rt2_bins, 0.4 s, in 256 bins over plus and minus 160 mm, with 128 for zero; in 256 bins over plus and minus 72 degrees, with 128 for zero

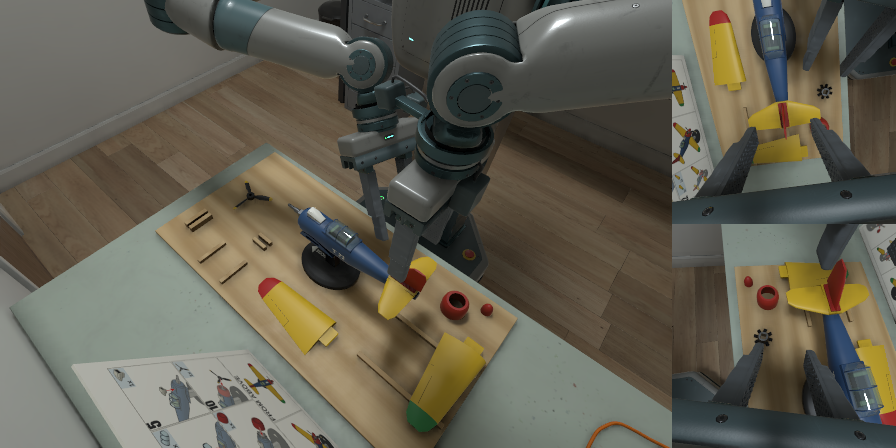R 461 164 914, 21 52 -83, 95 -29 6, 54. L 543 240 1003, 0 0 -100, -100 -1 0, 70. Base. Camera 833 349 1427, -47 -40 -79, -67 74 2

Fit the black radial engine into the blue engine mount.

0 116 141 105 138 128 124 148 128 128 128 128 128 128 116 128 128 128
